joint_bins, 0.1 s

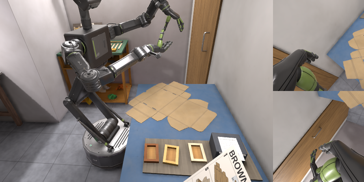R joints 74 35 -70 100 -64 12 -37, 552 52 417, 27 72 64, 25 59 -77, 96, tips 15 -12 123, 21 106 124, 4 106 125, -13 107 122, -28 104 102. L joints 100 49 -62 92 73 -98 37, 538 271 407, 0 0 -100, -100 0 0, 96, tips 15 12 123, 21 -106 124, 4 -106 125, -13 -107 122, -28 -104 102. Torso joints 425. Base. Camera 801 -939 694, -36 76 -54, 92 39 -6

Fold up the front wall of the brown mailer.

119 127 133 134 149 106 148 255 128 128 128 128 128 128 128 128 128 128 128 128 128 128 128 128 128 128 128 128 128 128 255 128 128 128 128 128 128 128 128 128 128 128 128 128 128 128 128 128 128 128
